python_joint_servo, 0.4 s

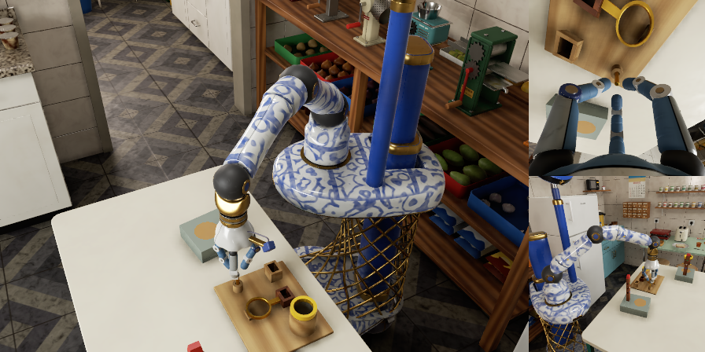R joints -61 46 -4 62 3 71 35, 360 506 85, 0 1 -100, 92 39 0, 21, tips 0 -19 146, 16 9 146, -16 9 146. Torso joints 516. Base. Camera 355 1331 995, -6 -79 -62, -100 8 0
arm.servo_j([-1.068, 0.804, -0.064, 1.087, 0.054, 1.244, 0.607])
arm.gripper.move(0.021)
arm.move_thumb(0.000, -0.019, 0.146)
arm.move_index(0.016, 0.009, 0.146)
arm.move_middle(-0.016, 0.009, 0.146)
torso.move(0.516)
base.move(0.000, 0.000, 0.000)

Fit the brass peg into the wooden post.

arm.servo_j([-1.089, 0.817, -0.100, 1.130, 0.085, 1.190, 0.589])
arm.gripper.move(0.017)
arm.move_thumb(0.000, -0.017, 0.145)
arm.move_index(0.014, 0.008, 0.146)
arm.move_middle(-0.014, 0.009, 0.146)
